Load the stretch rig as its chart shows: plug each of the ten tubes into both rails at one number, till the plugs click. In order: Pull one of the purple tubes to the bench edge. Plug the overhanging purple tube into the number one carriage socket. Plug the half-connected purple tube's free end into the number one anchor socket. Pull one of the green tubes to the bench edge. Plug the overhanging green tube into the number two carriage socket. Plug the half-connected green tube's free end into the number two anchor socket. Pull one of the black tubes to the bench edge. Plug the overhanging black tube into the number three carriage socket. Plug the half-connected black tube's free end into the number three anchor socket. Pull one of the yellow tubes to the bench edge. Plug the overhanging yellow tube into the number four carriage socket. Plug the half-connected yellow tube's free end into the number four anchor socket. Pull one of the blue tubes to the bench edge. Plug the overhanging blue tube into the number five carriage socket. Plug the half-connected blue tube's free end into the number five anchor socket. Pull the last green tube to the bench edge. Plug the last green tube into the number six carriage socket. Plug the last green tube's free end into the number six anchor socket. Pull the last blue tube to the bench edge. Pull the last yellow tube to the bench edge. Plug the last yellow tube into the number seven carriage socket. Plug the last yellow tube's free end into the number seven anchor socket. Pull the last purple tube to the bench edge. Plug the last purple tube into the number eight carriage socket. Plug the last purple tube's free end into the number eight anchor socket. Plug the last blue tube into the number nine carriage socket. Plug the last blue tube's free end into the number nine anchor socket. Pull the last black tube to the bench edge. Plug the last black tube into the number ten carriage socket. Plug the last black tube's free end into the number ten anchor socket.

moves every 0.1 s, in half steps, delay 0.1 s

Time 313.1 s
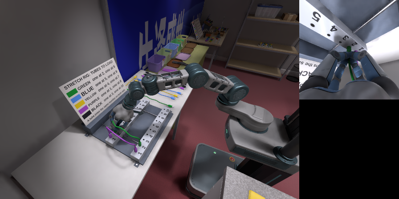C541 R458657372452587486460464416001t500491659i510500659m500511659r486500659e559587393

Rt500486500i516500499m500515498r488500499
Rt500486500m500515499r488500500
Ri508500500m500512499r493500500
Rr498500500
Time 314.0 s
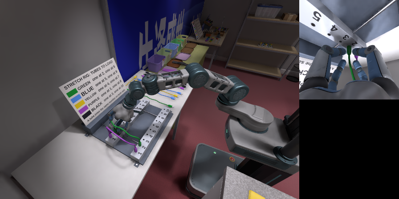C541 R458656372451586486460464416038t500473657i526500657m500530657r474500657e559586394

R530466523
R536460523m500498501
R548454519500498502500m500498500
R566446515498496504500m500498500
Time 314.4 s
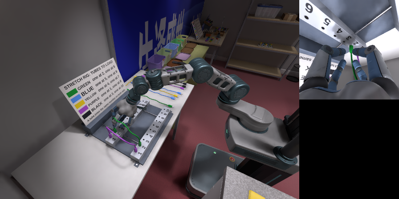C541 R463650376451586487460464416036t500473657i526500657m500528658r474500657e564581397

R586436512496494506500m500498500
R602432510496494508500m500499500
R608430506496492508500
R606432506496492508500e611446534
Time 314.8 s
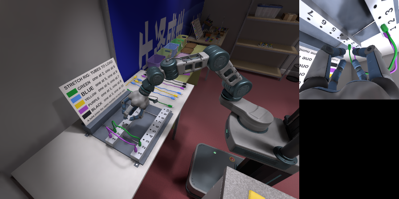C541 R479638378447583484465461415034t500473657i526500657m500526658r474500657e583567404

R588444504498492506500
R562462503
R532480499498496500500
R512494500
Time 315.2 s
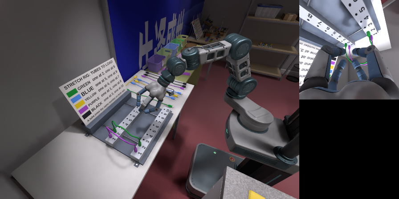C541 R499625379443580480471458414034t500473657i526500657m500526658r474500657e604557410

R502498502500500500500
hold
hold
Ri501500500r499500501
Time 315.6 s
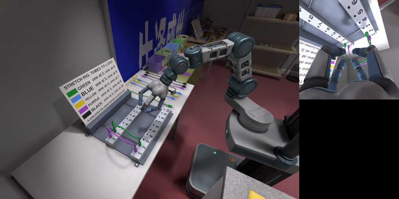C541 R499625379443580479472457414034t500473657i526500657m500526658r474500657e604557410

R500500500t500491503i514500504m500510503r485500505
Rt500470506i544500506m500531506r452500505
Rt500451504i574500495m500549504r424500493
Rt500446497i579500480m500556497r422500479
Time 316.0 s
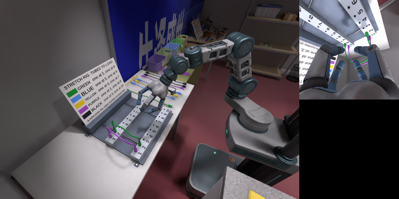C541 R499625379443580479471457414071t500454663i552500664m500544662r446500664e604557410

Rt500463494i557500476m500541494r446500476
Rt500481495i529500482
Ri513500490
Rr495500495
